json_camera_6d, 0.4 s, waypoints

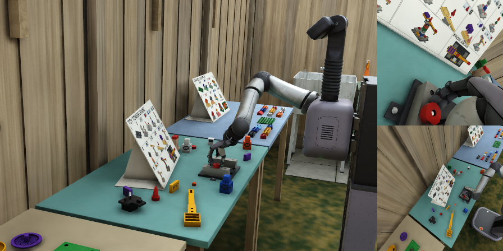R 115 158 1801, -4 97 25, -75 -20 63, 30, tips 9 17 104, 22 59 105, 5 61 106, -8 36 47. Base. Camera 651, 4 -97 -25
{"arm": {"position": [0.115, 0.158, 1.801], "rotation": [-0.660, 0.162, -0.733, -0.750, -0.196, 0.632], "gripper": 0.030, "thumb": [0.009, 0.017, 0.104], "index": [0.022, 0.059, 0.105], "middle": [0.005, 0.061, 0.106], "ring": [-0.008, 0.036, 0.047]}, "base": [0.000, 0.000, 0.000]}

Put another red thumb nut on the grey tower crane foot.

{"arm": {"position": [0.109, 0.072, 1.818], "rotation": [-0.648, 0.166, -0.744, -0.761, -0.185, 0.622], "gripper": 0.051, "thumb": [0.012, 0.008, 0.104], "index": [0.021, 0.070, 0.105], "middle": [0.005, 0.071, 0.105], "ring": [-0.008, 0.034, 0.055]}, "base": [0.000, 0.000, 0.001]}
